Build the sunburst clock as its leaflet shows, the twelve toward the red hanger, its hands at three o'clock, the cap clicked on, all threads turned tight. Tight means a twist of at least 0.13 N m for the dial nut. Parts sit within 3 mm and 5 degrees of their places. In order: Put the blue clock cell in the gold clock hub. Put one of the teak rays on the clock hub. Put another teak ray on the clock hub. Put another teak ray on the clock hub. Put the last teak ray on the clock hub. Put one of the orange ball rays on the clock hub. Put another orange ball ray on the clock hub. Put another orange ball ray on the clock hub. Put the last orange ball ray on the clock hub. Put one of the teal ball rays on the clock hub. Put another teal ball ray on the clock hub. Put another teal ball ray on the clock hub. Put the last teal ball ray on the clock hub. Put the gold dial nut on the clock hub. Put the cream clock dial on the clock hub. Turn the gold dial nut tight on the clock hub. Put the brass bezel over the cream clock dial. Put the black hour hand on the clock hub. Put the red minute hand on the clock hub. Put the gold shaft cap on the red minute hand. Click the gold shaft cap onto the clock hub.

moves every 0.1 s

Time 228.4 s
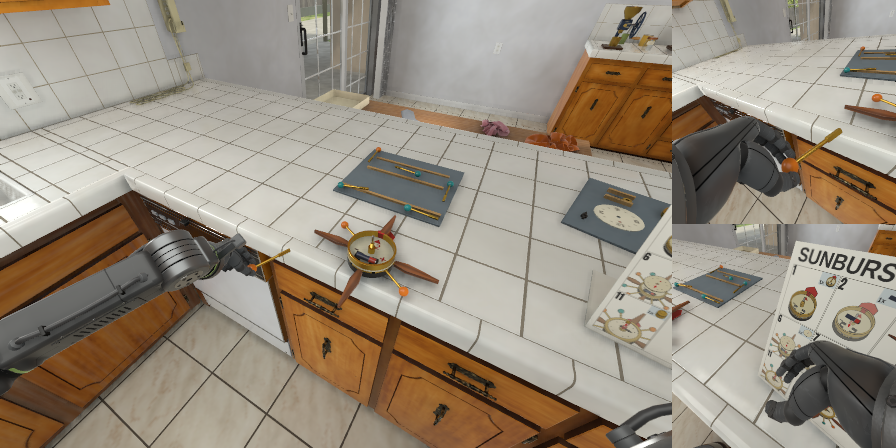C542 R643600308439579495532531590032t513517604i520561605m505562606r492534555l482532550e609514269 L453619348545588513543491410015t512477604i520450605m506448605r492466549l483468546e388581265 E486542

L577505499500511497500e539513534
L575506500500511497500e541512532
L563514501500508497500
L547522502500505498500
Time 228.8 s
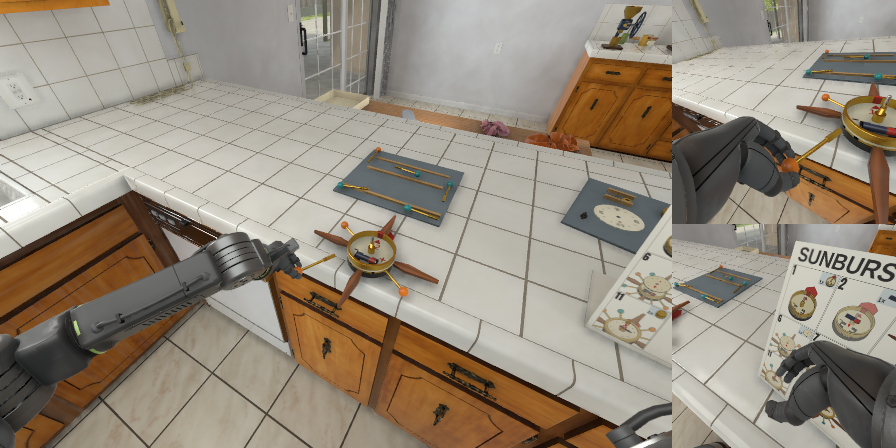C542 R643600308439579495532531590032t513517604i520561605m505562606r492534555l482532550e609514269 L477622348549587508532490406015t512477604i520450605m506448605r492466549l483468546e400585276 E486542

L530528502
L516528502
L507520501
L502511500
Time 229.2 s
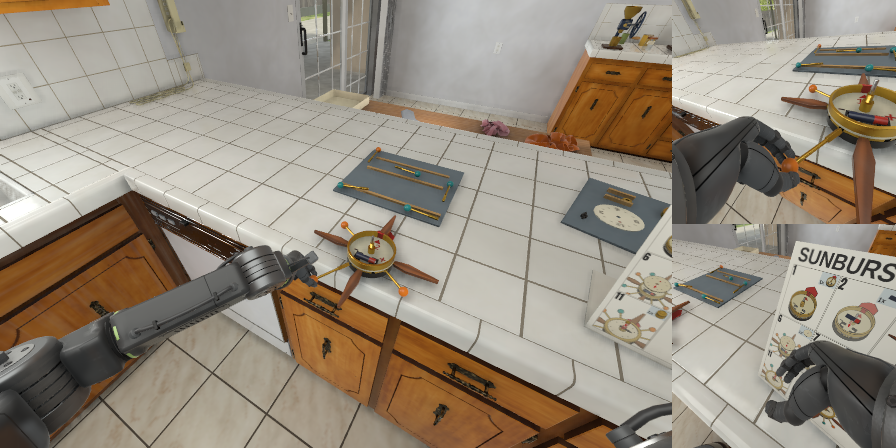C542 R643600308439579495532531590032t513517604i520561605m505562606r492534555l482532550e609514269 L483630350550587507531490405015t512477604i520450605m506448605r492466549l483468546e407591278 E486542

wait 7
L499499499
hold
hold
L500499501499499501500
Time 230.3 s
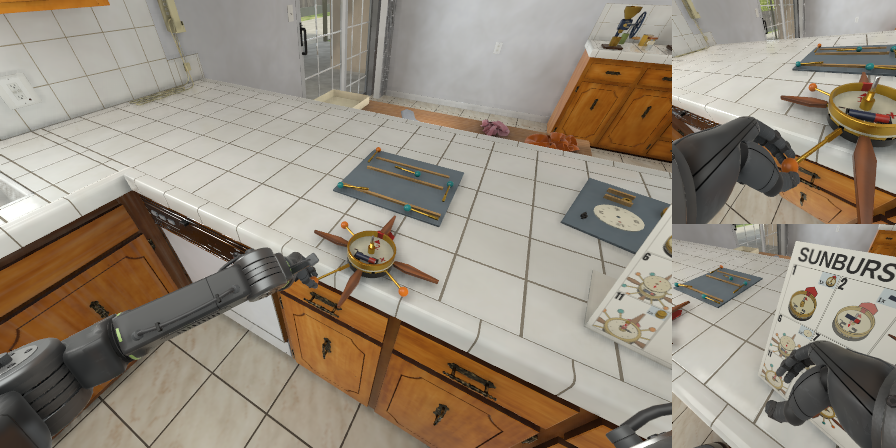C542 R643600308439579495532531590032t513517604i520561605m505562606r492534555l482532550e609514269 L483631350550586507531490405015t512477604i520450605m506448605r492466549l483468546e407591277 E486542

L500498502
L501498502499499501500
hold
hold
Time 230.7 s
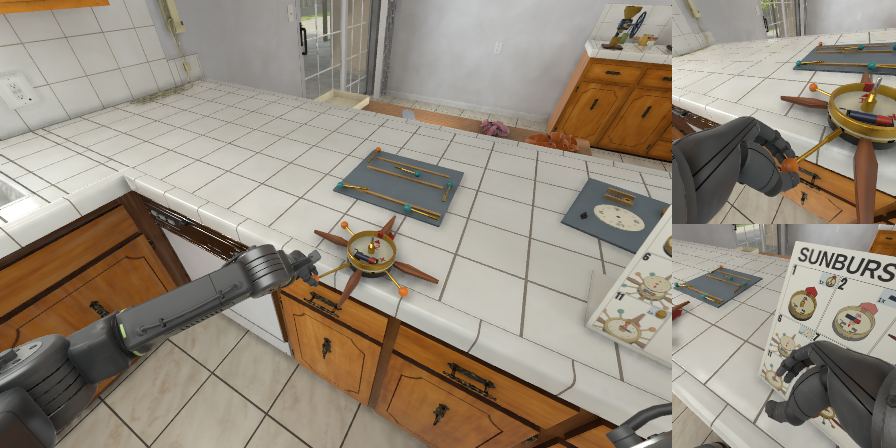C542 R643600308439579495532531590032t513517604i520561605m505562606r492534555l482532550e609514269 L483631350549587507532489406015t512477604i520450605m506448605r492466549l483468546e409591278 E486542

hold
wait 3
L500500499
L502500500500499501500
L503500501
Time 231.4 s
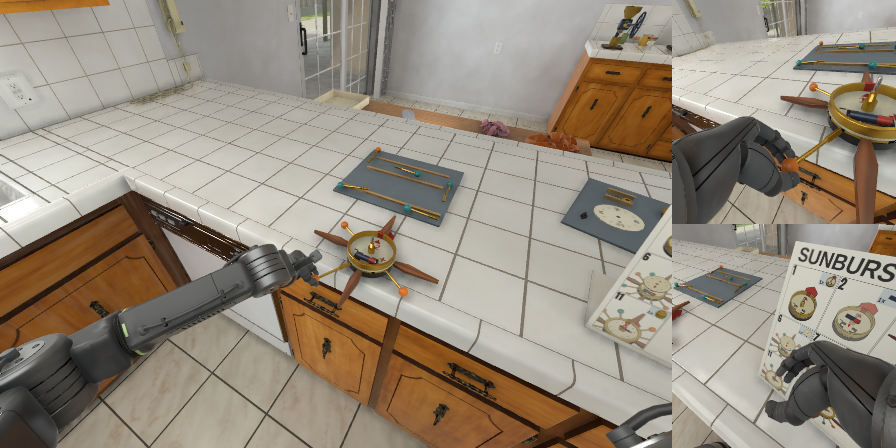C542 R643600308439579495532531590032t513517604i520561605m505562606r492534555l482532550e609514269 L483631351548587507532489406015t512477604i520450605m506448605r492466549l483468546e409591279 E486542

L504499502
L503499501500500500500
hold
hold
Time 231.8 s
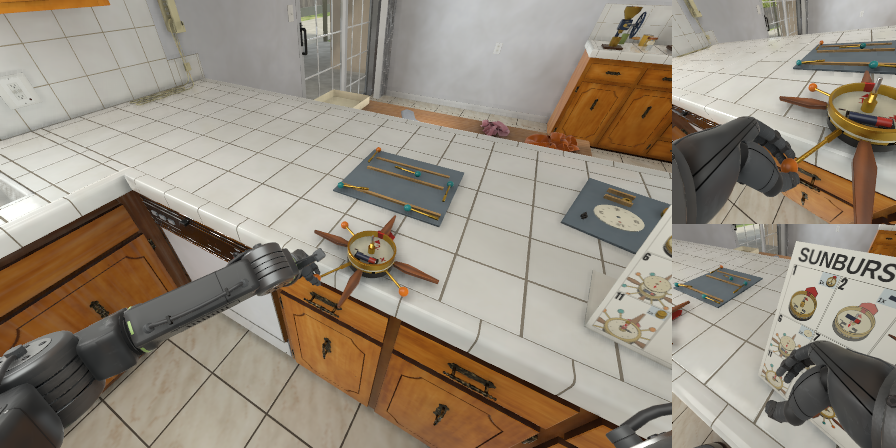C542 R643600308439579495532531590032t513517604i520561605m505562606r492534555l482532550e609514269 L484631351548588507533489406015t511477604i520450605m506448605r492466549l483468546e411591280 E486542

L498499498
L496499496
L495499496
hold
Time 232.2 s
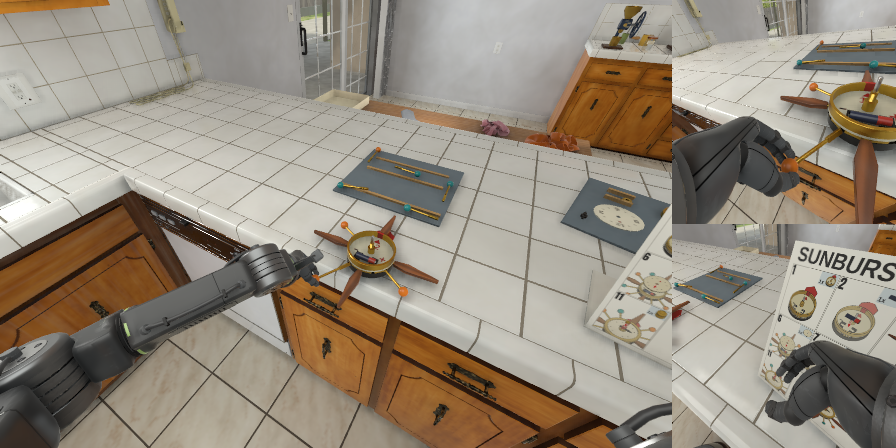C542 R643600308439579495532531590032t513517604i520561605m505562606r492534555l482532550e609514269 L483631351548588507533489406015t512477604i520450605m506448605r492466549l483468546e409591279 E486542

hold
hold
hold
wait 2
L501500500499500501500
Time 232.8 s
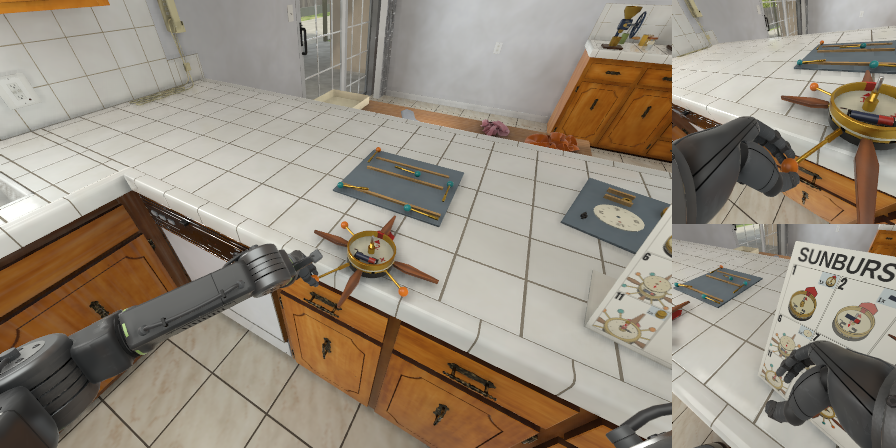C542 R643600308439579495532531590032t513517604i520561605m505562606r492534555l482532550e609514269 L483631351548588507533489406015t512477604i520450605m506448605r492466549l483468546e409591279 E486542

L503499500499499502500
L504499501
L505499501
L503499501
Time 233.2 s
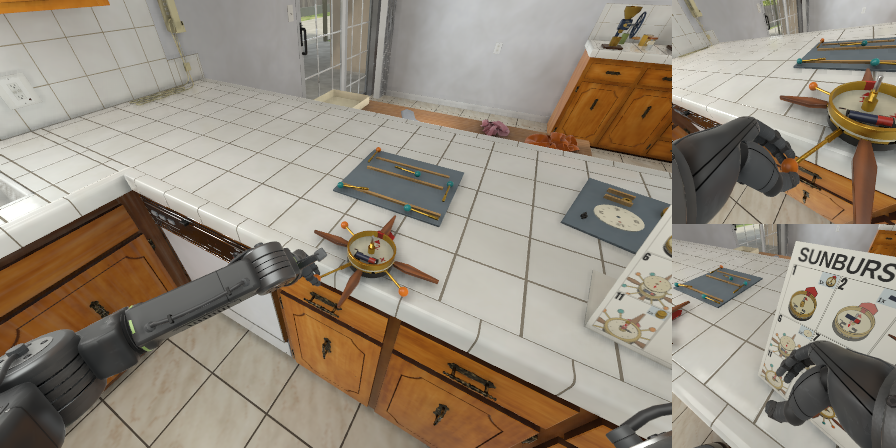C542 R643600308439579495532531590032t513517604i520561605m505562606r492534555l482532550e609514269 L484631351546588506534489407015t511477604i520450605m506448605r492466549l483468546e411591280 E486542

hold
hold
hold
L499500498
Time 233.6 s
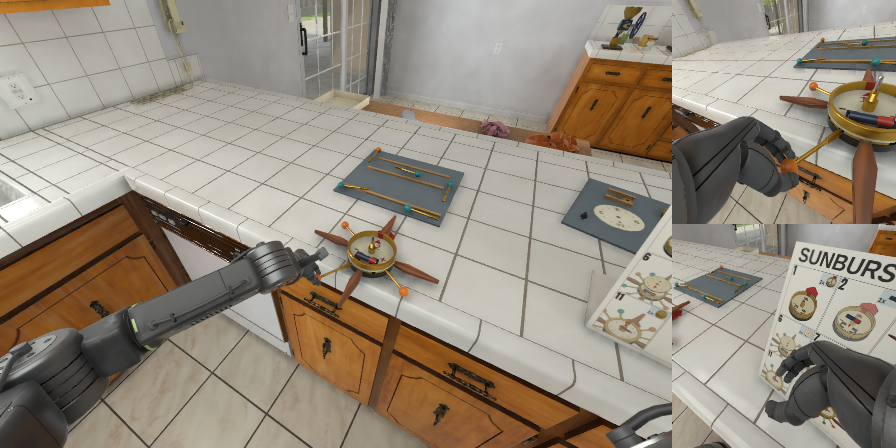C542 R643600308439579495532531590032t513517604i520561605m505562606r492534555l482532550e609514270 L485631352546589506534489407015t511477604i520451605m506448605r492466549l483468546e412591281 E486542

L496499497
hold
L496499497
Le498497501
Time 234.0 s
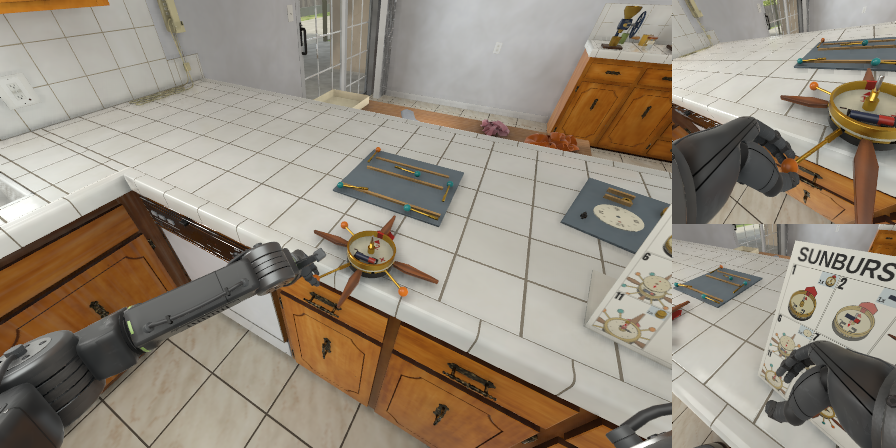C542 R643600308439579495532531590032t513517604i520561605m505562606r492534555l482532550e609514269 L484631351546589506534489407015t511477604i520451605m506448605r492466549l483468546e410591280 E486542

hold
hold
L500499499
hold
hold
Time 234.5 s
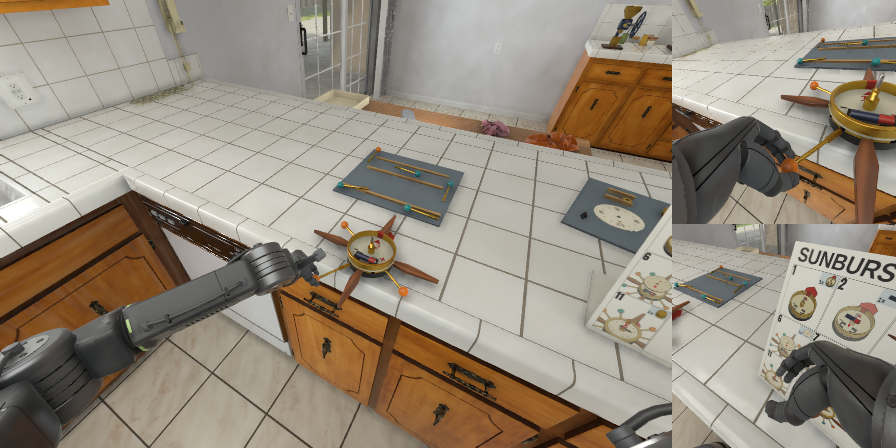C542 R643600308439579495532531590032t513517604i520561605m505562606r492534555l482532550e609514269 L484631351546589506534489407015t511477604i520451605m506448605r492466549l483468546e410590280 E486542

R501499487501496496500 L494495496
R504498475501491491500 L490489494
R507497458502485486500 L487479492
R510497446504480481500 L485470492
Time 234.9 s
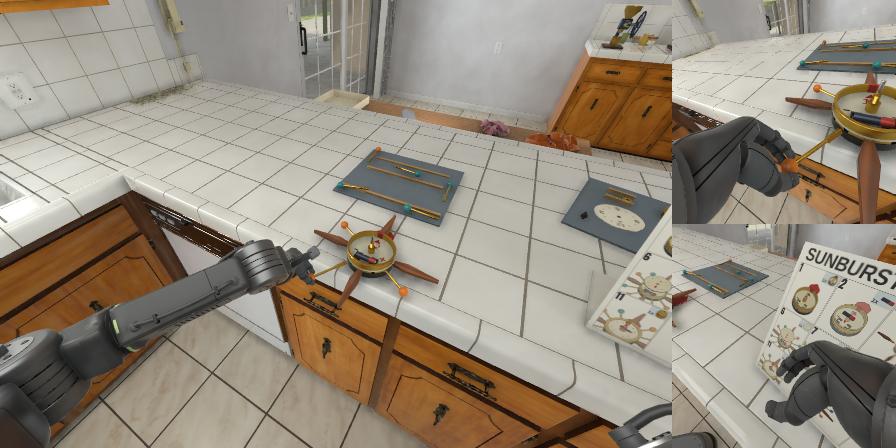C542 R645599300448585490525526593032t513517604i520561605m505562606r492534555l482532550e608512266 L481627349546588506534489407015t511477604i520451605m506448605r492466549l483468546e407589279 E486542

R512498438506477479500 L474464490
R513498434507475478500 L460462487e466478486
R513498433508475478500 L445463484e456476476
R512498432509475479500 L437466483e453476468
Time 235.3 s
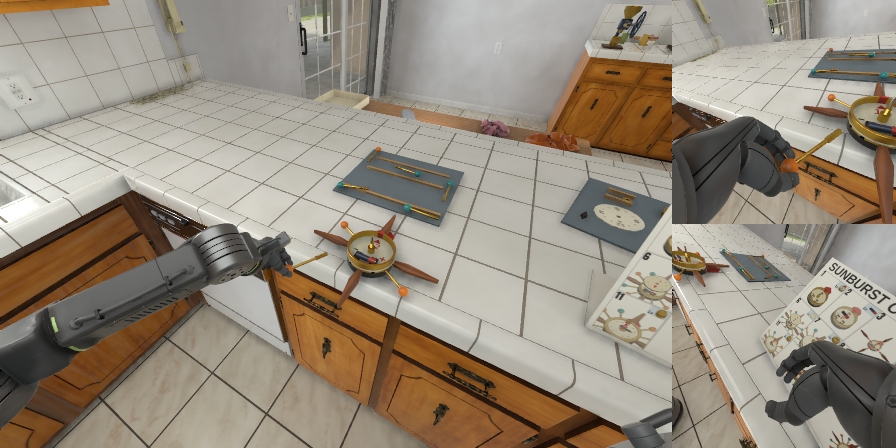C542 R651599279474596488504514599032t513517604i520561605m505562606r492534555l482532550e608508255 L468615345546588507534489407015t511477604i520451605m506448605r492466549l483468546e397583275 E486542

R511499432511475480500 L441472484e459478468
R511499435511476481500 L451478487
R510500444510480484500 L469487491
R508501457508485488500
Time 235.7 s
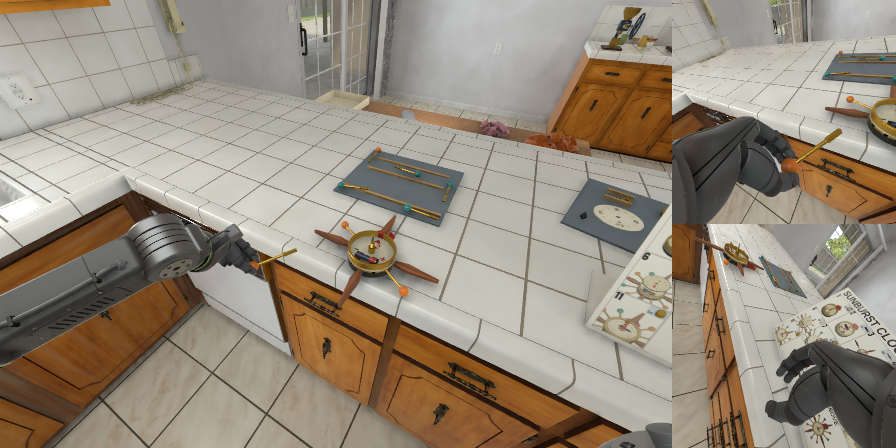C542 R656599260496600497480502598032t513517604i520561605m505562606r492534555l482532550e608509239 L454609342546588506534489407015t511477604i520451605m506448605r492466549l483468546e386577266 E486542

R505501473505490493500
hold
hold
hold
